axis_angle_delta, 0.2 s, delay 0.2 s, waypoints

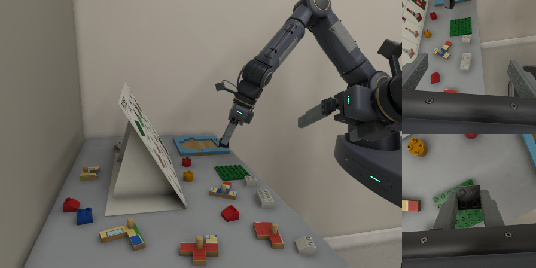R 556 -136 109, 35 -8 -93, -20 -98 0, 31. L 409 204 238, 21 -82 -53, -97 -9 -24, 110. Base. Camera 697 706 367, -7 -96 -28, -100 6 4

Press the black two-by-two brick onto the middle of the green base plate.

right position: -2.4 2.3 -2.5; rotation: 0.00 0.00 1.00 16.3; gripper: 0.0
left position: 0.0 -0.1 0.0; rotation: 0.52 -0.82 0.25 0.1
